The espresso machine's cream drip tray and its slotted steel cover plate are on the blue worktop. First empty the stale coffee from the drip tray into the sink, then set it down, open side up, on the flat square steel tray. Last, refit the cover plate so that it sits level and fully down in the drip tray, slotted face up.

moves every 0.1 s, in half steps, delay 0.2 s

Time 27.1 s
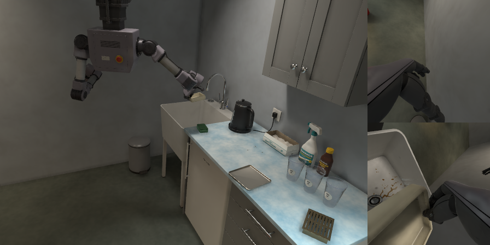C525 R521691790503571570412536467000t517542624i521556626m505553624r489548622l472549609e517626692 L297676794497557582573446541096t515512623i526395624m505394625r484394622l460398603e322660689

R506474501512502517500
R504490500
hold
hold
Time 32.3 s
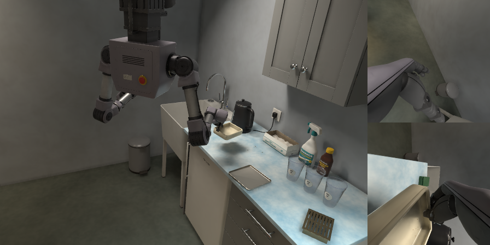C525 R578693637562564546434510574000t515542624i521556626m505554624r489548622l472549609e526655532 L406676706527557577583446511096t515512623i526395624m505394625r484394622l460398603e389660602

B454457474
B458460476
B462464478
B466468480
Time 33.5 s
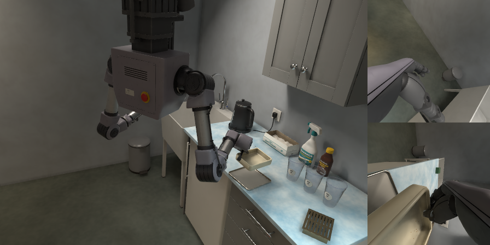C525 R597693569568564537446510583000t515542624i521556626m505554624r489548622l472549609e530655469 L438676663538557572584446498096t515512623i526395624m505394625r484394622l460398603e407660559

hold
hold
hold
R499524502498500499500
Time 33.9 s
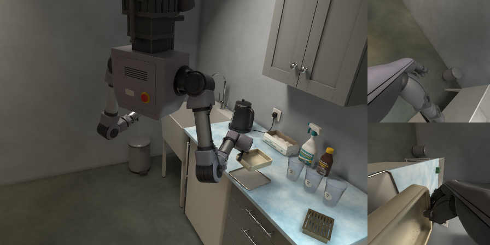C525 R597693570568564537446510583000t515542624i521556626m505554624r489548622l472549609e530655469 L438676663538557572584446498096t515512623i526395624m505394625r484394622l460398603e407660559

R497552501494500499500
R495574502492500498500
R495580502492498498500
R496576500494498499500
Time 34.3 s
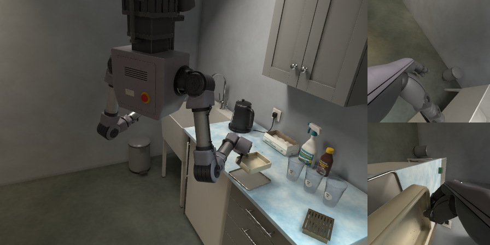C525 R597702570568564535446513583000t515542624i521556626m505554625r489548622l472549609e527657473 L438676663538557572584446498096t515512623i526395624m505394625r484394622l460398603e407660559

R497564501
R498546499496500498500
R498532499
R500522500
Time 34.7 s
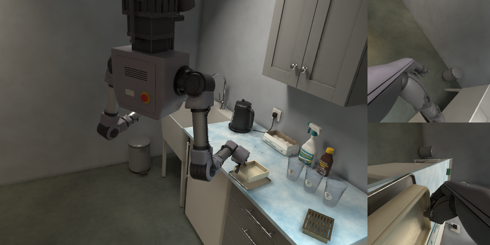C525 R596717570569565533445516582000t515542624i521556626m505554625r489548622l472549609e525659478 L438676663538557572584446498096t515512623i526395624m505394625r484394622l460398603e407660559

R500520500
R500512500
hold
R500502500499500502500
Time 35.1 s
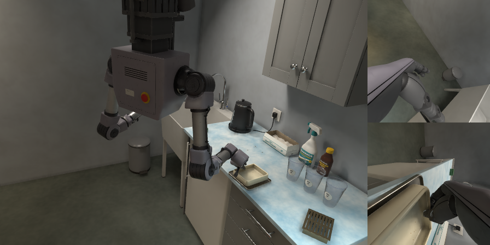C525 R596720570569565533445517582000t515542624i521556626m505554625r489548622l472549609e524660480 L438676663538557572584446498096t515512623i526395624m505394625r484394622l460398603e407660559

hold
hold
hold
Rt502520491i499488495m500495497
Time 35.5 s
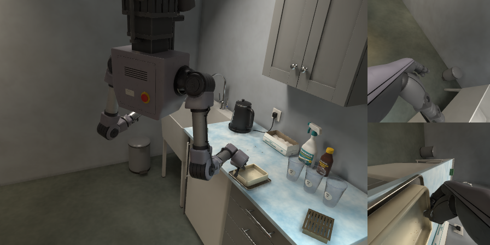C525 R596720570568565533445516582000t515542624i521556626m505554625r489548622l472549609e524660480 L438676663538557572584446498096t515512623i526395624m505394625r484394622l460398603e407660559

R497504501t500502500i500499500m500499500
Rt500499500i500501500m500501500r500501500l500501500
hold
R500502500t500501499i500501500m500501500r500502500l500502500
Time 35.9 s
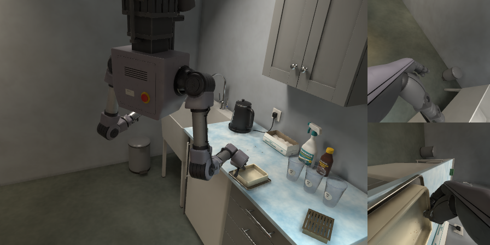C525 R596720570568565533445517582002t514539625i521557627m505555625r489548622l471549609e524660480 L438676663538557572584446498096t515512623i526395624m505394625r484394622l460398603e407660559

Rt500500499m500502500r500502500
Rt500497499i500504499m500505500r500505500l499505500
R500496500t501492500i501509499m500508501r499511500l497513501
R500480500t501488501i501510499m500510501r499513500l497514500
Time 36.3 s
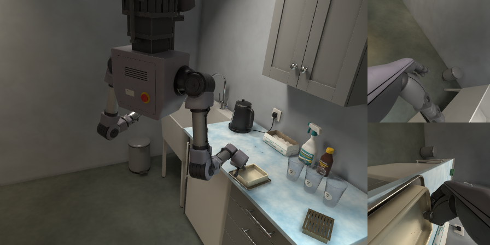C525 R596720570568565533445517582006t514537624i522559626m505558625r489552622l471553609e524660480 L438676663538557572584446498096t515512623i526395624m505394625r484394622l460398603e407660559

R500462500t500488500i501509499m500511500r499514500l497514500
R498448499t500491500i501506500m500509500
R495442497m500504500r499508500l499506500
R486434493i500501500
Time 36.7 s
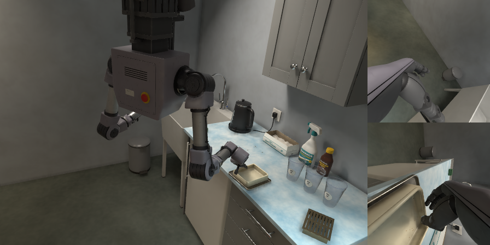C525 R596712570568565533445517582031t515524624i523571625m505571625r487567622l467569610e524659478 L438676663538557572584446498096t515512623i526395624m505394625r484394622l460398603e407660559

R478428486
R472420484
R471422483
R473436486
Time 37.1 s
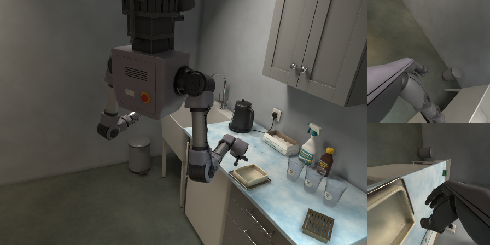C525 R592698567568565533445517582033t515523624i523571625m505571625r487571622l467571610e523657471 L438676663538557572584446498096t515512623i526395624m505394625r484394622l460398603e407660559

R480456490
R491476495
hold
hold
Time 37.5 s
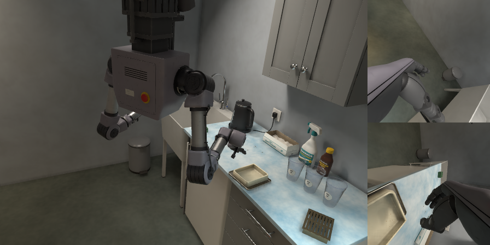C525 R587688565568565533445517582033t515523624i523571625m505571625r487571622l467571610e521655467 L438676663538557572584446498096t515512623i526395624m505394625r484394622l460398603e407660559

hold
hold
hold
R499500502
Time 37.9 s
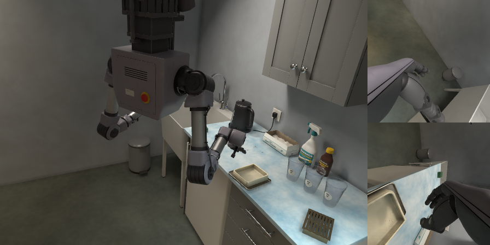C525 R587688565568565533445517582033t515523624i523571625m505571625r487571622l467571610e521655467 L438676663538557572584446498096t515512623i526395624m505394625r484394622l460398603e407660559

hold
R499500502
hold
hold
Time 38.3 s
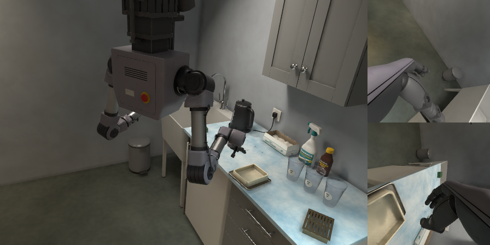C525 R587688565568565533445517582033t515523624i523571625m505571625r487571622l467571610e521655467 L438676663538557572584446498096t515512623i526395624m505394625r484394622l460398603e407660559

R511500488505510503500t500496500i500504500m500504500r500504500l499504500
R523502472510524507500t500493500i501507500m500507500r499507500l498507500
R537504454513534509500t500490500i501510500m500510500r499510500l498509500
R545504447517542511500t500489500i501510500m500510500r499510500l498509500
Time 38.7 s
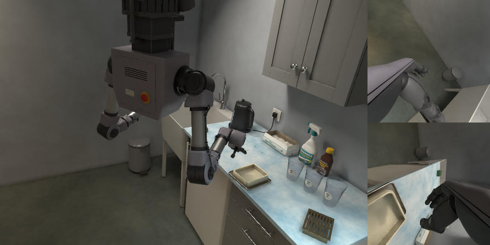C525 R591688561569566528454511588043t515518624i523576625m505576625r487577622l466577610e522654464 L438676663538557572584446498096t515512623i526395624m505394625r484394622l460398603e407660559

R546504445517544511500t500489500i501511500m500511500r499510500l498508500
R547504443519546512500t500489500i501511500m500511500r499510500l499507499
R547506443519546512500t500489500i501511500m500511500r499511500l499507498
R549506444519546512500t500489500i501510500m500511500r499511500l498510496
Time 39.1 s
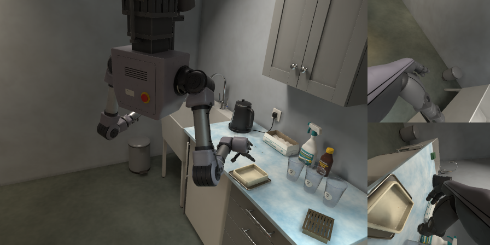C525 R601689549570570514484496599071t515504624i524590625m505590625r485590622l463588609e527647453 L438676663539557572584446498096t515512623i526395624m505394625r484394622l460398603e407660559

R549504444518544509500t500489500i501509500m500511500r499510500l498510496
R549504444520546510500t500490499i501509500m500511500r499509500l498509496
R547504443519546512500t500493499i501507499r499507500
R549504444519546512500l499503498
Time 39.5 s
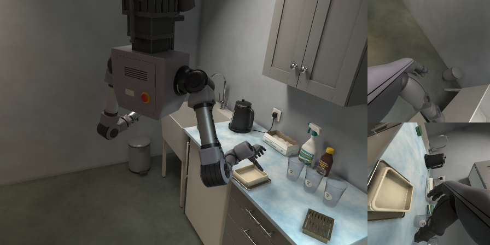C525 R611690537566575502517483597096t515490624i526604625m505605626r484603622l461600604e535640446 L438676663539557572584446498096t515512623i526395624m505394625r484394622l460398603e406660559

R551504443519546512500
R550504445520546513500
R549504444520546513500l500501500
R548504441519546512500
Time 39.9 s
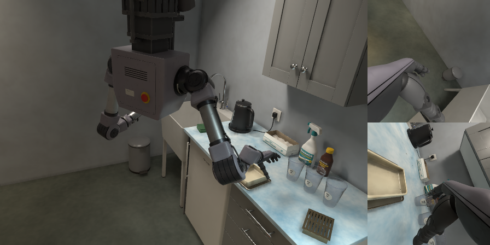C525 R620691526559580493545474585096t515488623i526606624m505606626r484606622l460602603e545631441 L438676663538557572584446498096t515512623i526395624m505394625r484394622l460398603e407660559

R550504442519546512500
R550504440519546512500
R550504442519546512500
R550504440519546512500
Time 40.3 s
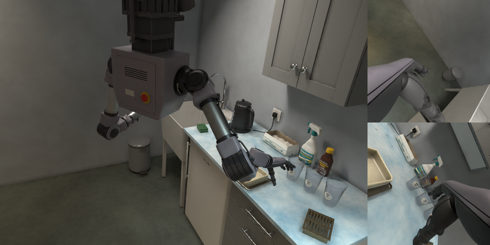C525 R630692514548587487572469562096t515488623i526606624m505606626r484606622l460602603e552625440 L438676663538557572584446498096t515512623i526395624m505394625r484394622l460398603e407660559

R550504442519544512500
R550504442516544513500
R550504440516546513500
R550502440519546512500
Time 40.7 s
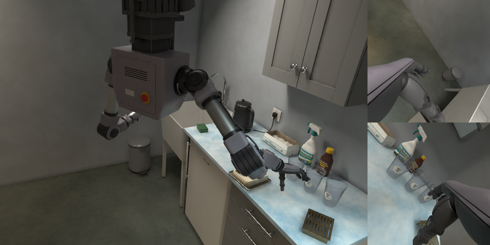C525 R640693502535593486590471531096t515488623i526606624m505606626r484606622l460602603e559620440 L438676663538557572584446498096t515512623i526395624m505394625r484394622l460398603e407660559

R548502441519544512500
R548504441517544511500
R550504440516544513500
R550504440518544514500
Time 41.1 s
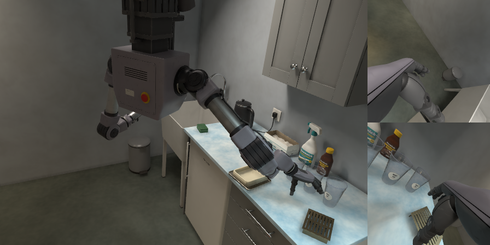C525 R651694489522597489597477496096t515488623i526606624m505606626r484606622l460602603e566614442 L438676663538557572584446498096t515512623i526395624m505394625r484394622l460398603e407660559

R549504440519544512500
R548508441517544511500
R541532451513536509500
R529558465510526507500
